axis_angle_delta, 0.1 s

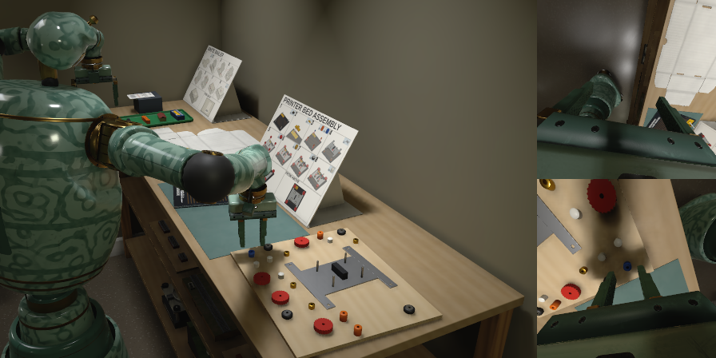R 267 -456 52, 1 1 -100, -66 75 0, 38. L 462 286 239, 0 0 -100, 78 -62 0, 110. Base. Camera -659 -1074 720, 78 48 -41, 53 -85 1

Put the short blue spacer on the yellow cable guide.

right position: -0.2 -0.1 -0.4; rotation: -0.23 0.97 -0.07 0.2
left position: 0.1 0.0 0.0
base: 0.0 0.0 0.0
